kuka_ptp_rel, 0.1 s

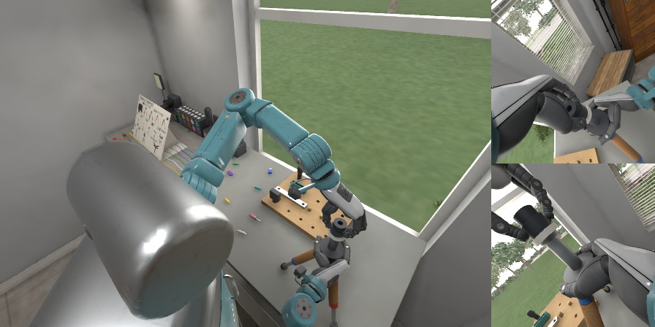R joints 50 4 -84 97 150 41 -18, 421 228 233, 8 99 -9, 100 -9 -3, 35, tips 16 21 123, 24 74 124, 7 68 124. L joints 137 63 -116 130 89 -57 39, 419 197 344, -1 0 -100, -87 50 1, 31, tips 16 -24 124, 24 -69 125, 6 -70 125. Torso joints 343. Base. Camera 215 -142 863, -4 76 -65, 100 0 -6

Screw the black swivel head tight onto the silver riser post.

R: GRIP(20.6)
L: PTP_REL {A1 -4.83, A2 0.32, A3 4.51, A4 -3.92, A5 7.82, A6 -1.23, A7 -15.97}
L: GRIP(17.0)
L: SET_thumb({thumb_x -0.5, thumb_y 1.7, thumb_z 0.5})
L: SET_index({index_x 0.3, index_y -1.2, index_z -0.2})
L: SET_middle({middle_x 0.5, middle_y -1.1, middle_z 0.1})
